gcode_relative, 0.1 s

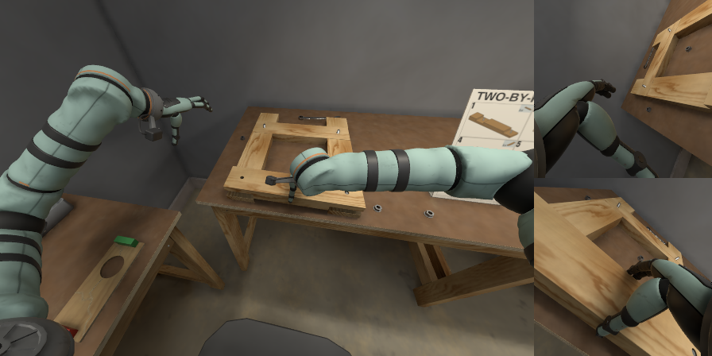R 512 23 53, 1 15 -99, 100 -1 1, 81, tips 12 -3 105, 18 95 100, 3 94 104. L 557 308 203, 34 4 -94, -86 43 -29, 81, tips 13 28 92, 18 -106 93, 4 -107 94. Base. Camera 170 18 463, 66 15 -74, 19 -98 -3

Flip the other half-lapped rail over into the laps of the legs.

T1 G91 G1 X-1.5 Y0.6 Z-0.7 A0.0 B0.0 C0.0 S69.9
